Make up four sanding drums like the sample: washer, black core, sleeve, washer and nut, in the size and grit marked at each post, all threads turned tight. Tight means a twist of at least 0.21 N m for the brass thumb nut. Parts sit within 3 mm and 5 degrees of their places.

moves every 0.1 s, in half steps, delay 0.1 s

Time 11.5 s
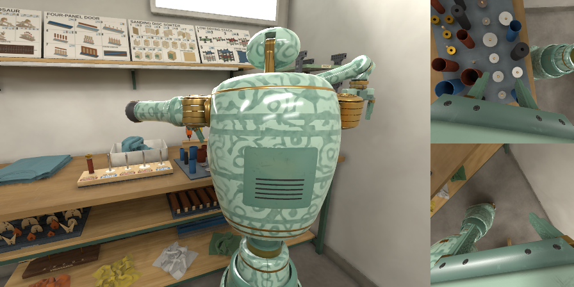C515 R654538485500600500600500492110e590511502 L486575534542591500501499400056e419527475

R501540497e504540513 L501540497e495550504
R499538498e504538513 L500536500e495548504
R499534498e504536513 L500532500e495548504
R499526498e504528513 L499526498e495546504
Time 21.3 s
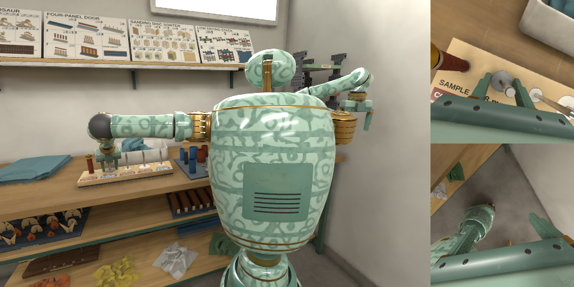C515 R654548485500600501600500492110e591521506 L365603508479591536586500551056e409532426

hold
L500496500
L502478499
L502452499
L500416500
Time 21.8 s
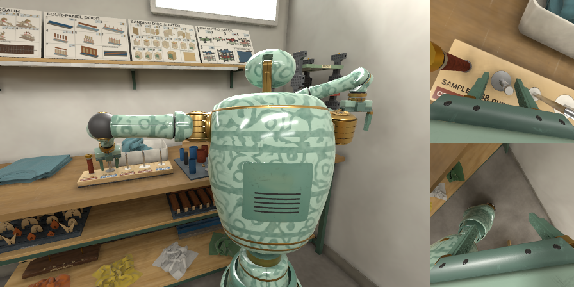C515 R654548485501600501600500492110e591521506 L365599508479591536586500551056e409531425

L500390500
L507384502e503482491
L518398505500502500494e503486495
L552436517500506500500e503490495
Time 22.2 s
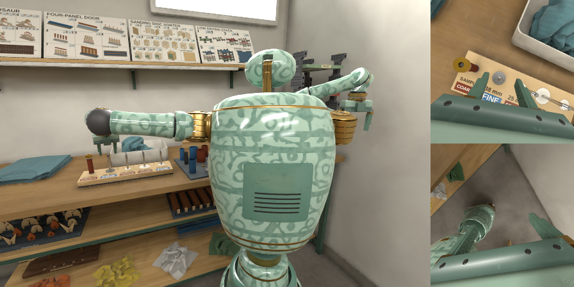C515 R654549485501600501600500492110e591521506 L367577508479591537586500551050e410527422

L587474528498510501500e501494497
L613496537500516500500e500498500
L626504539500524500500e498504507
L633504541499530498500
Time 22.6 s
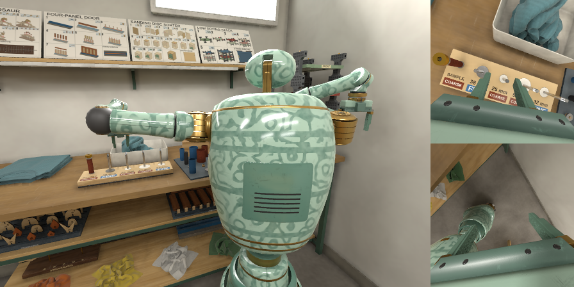C515 R654548485501600501600500492110e591521506 L388574515482591538591501541050e410526422

L636504542499530498500
L636502542499530498500
L635502540501532497500
L633500541501532497500
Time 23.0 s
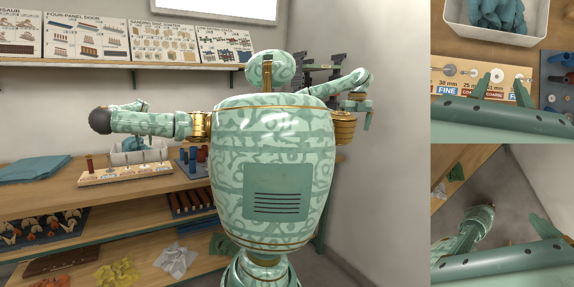C515 R654549485501600501600500492110e591521506 L415574524491591541598501520050e409527429

L635500540499532498500
L636502542499532498500
L635502540500532500500
L633500539500530500500
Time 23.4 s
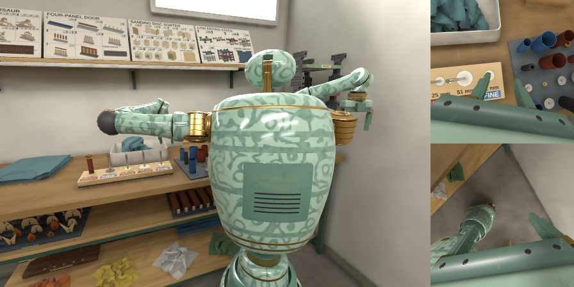C515 R654549485501600501600500492110e591521506 L443574533500591542600501498050e408532446

L633498539501530497500
L633498539501532497500e532530610
L633500539500532500500
L633498539500530500500
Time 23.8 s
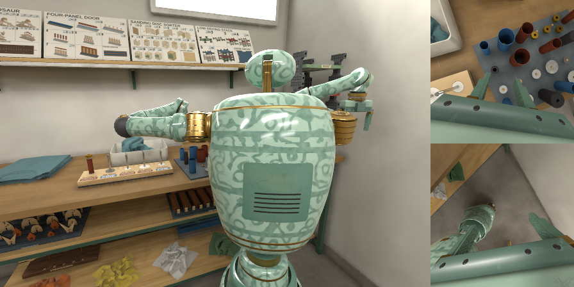C515 R654548485501600501600499492110e591521506 L470574541510591541597501476050e414539469

L632500537499530498500
L632500537502530499500
L632500537502530499500
L632498537502532499500
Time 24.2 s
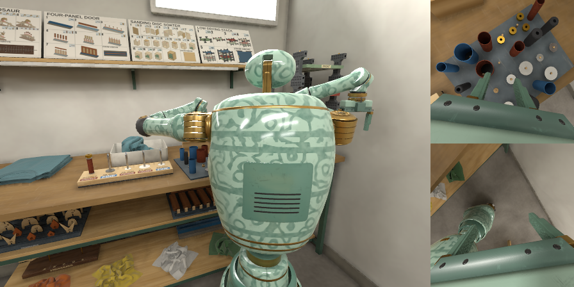C515 R654548485501600501600499492110e591521506 L498574550518591537590501456050e428543491

L630498538501532497500
L630502538501530497500
L630506538502530499500
L628518536502528499500
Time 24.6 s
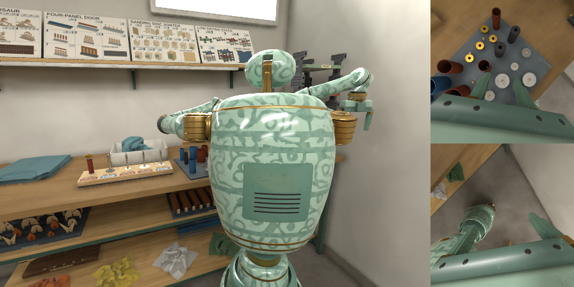C515 R654548485501600501600499492110e591521506 L525575558526591532577500437050e448544507

L623532536502526499500
L612546533501520497500
L598550529501512497500
L570542521
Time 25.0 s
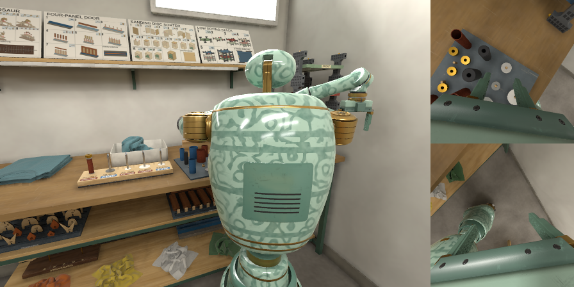C515 R655549485501600501600500492110e591521506 L549583565531591528567500426050e470547515

L542526514
L520514508502500499500
L508508506
hold
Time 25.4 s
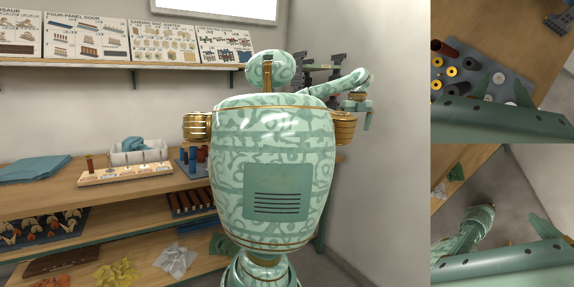C515 R654548485501600501600500492110e591521506 L556587567531591528567500425050e476549516

hold
hold
hold
hold
L497520499
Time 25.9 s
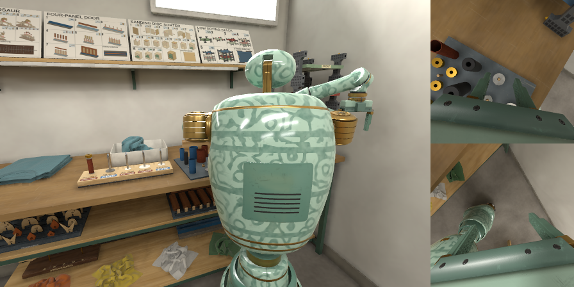C515 R655549485500600501600500492110e591521506 L556587567531591528567500425050e476549515

L496544499
L496570499
L497580499
L499570498
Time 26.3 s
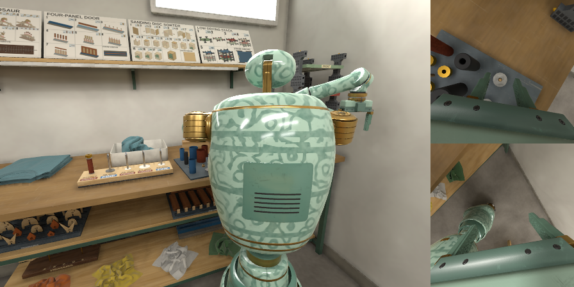C515 R654549485500600501600500492110e591521506 L555600567531591528567500426050e476556514

L501548497
L499526498
L500512500500500500474
hold
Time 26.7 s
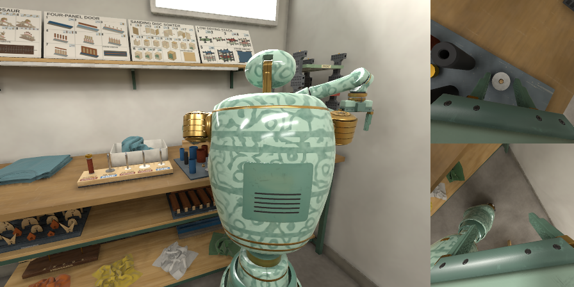C515 R654548485500600501600500492110e591521506 L555607567531591528567500426050e476560513

hold
L499500498
L499496498
L499478498
L500452500
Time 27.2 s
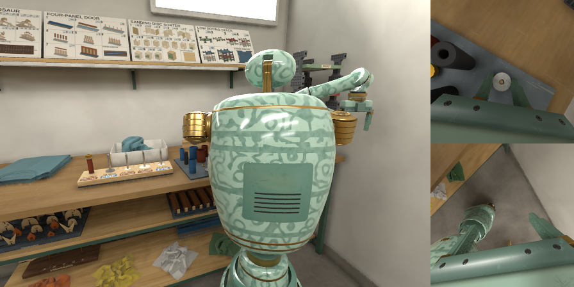C515 R654549485500600501600500492110e591521506 L555606567531591528567500425038e476559513

L500412500
L494386496499498498500
L468390487500492500500
L436414479500484500500
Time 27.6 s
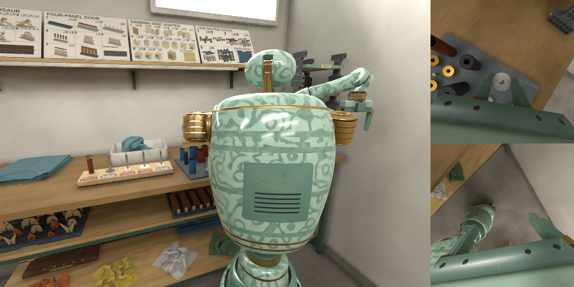C515 R655549485500600501600500492110e591521506 L553586566531591529568500427038e472548515

L402440469500472500500
L378458462498460501500e398486470
L366472457498454501500
L364482456498452501500
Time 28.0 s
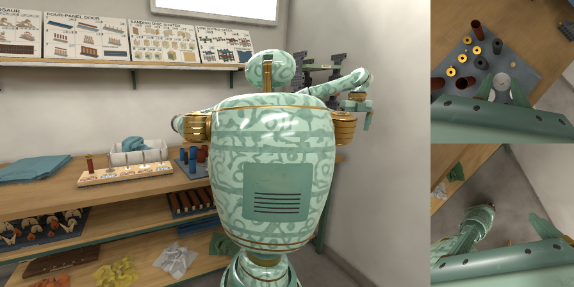C515 R654549485500600501600500492110e591521506 L530576559523590537585500447038e452544509

L361490455498452501500
L361496453498454501500
L359500453498454501500
L359502453498452501500
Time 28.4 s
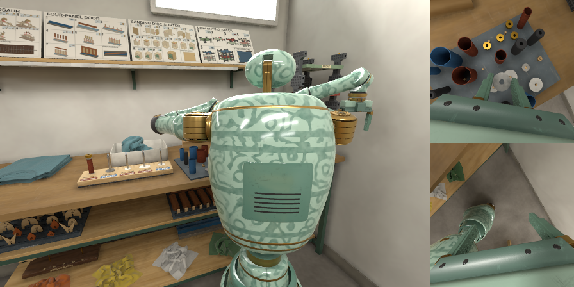C515 R654549485500600501600500492110e591521506 L501575549510590542597499477037e432542495

L361500453498452501500
L360500451498452501500
L360500451499452503500
L360500451499452503500
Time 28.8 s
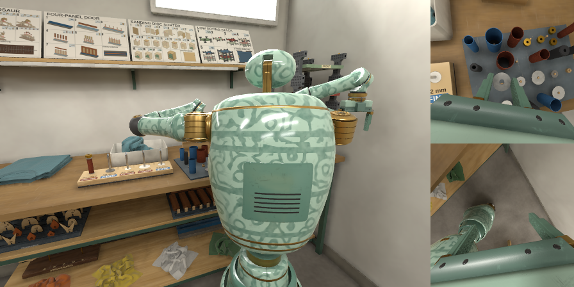C515 R654548485500600501600500492110e591521506 L472575539496590543599499511037e417540474

L360500451498452501500
L360498451498454501500
L364500452501460502500
L376498454501470502500
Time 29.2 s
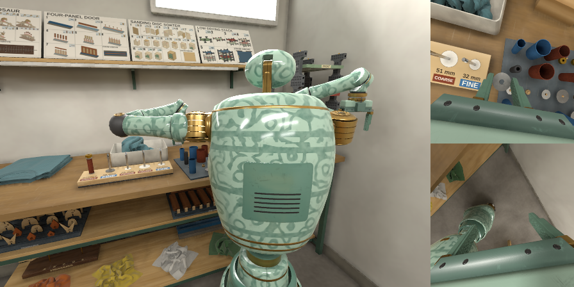C515 R654548485500600501600500492110e591521506 L444575529483591539591499542037e409534451

L409498465500484500500
L443498479
L469500489
L484500495
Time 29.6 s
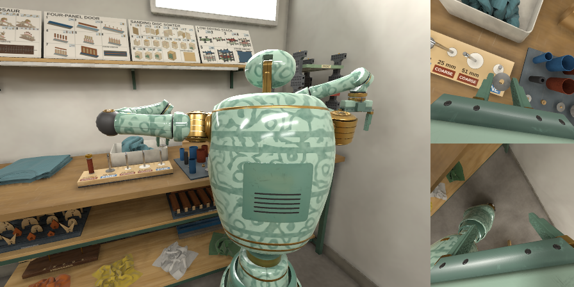C515 R654548485500600501600500492110e591521506 L430575524480591537588499548037e408530438

hold
hold
hold
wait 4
L494502513
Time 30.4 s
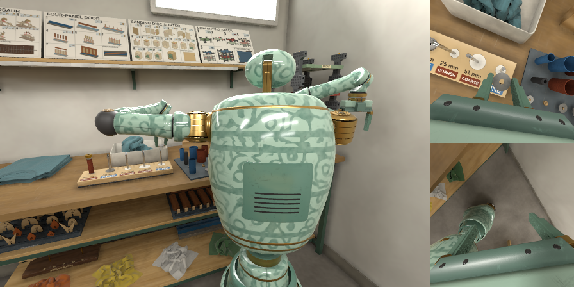C515 R654548485500600501600500492110e591521506 L429575524480591537588499548037e408530438

L487504525
L483512531
L485516530501500502500
L491516518
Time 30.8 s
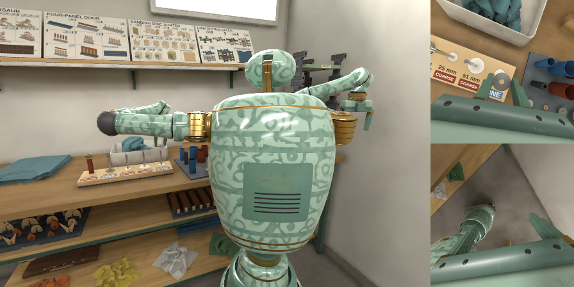C515 R654549485500600501600500492110e591521506 L426577529480591537588499548037e408532442

L497514505
L499512498
L499514498
hold
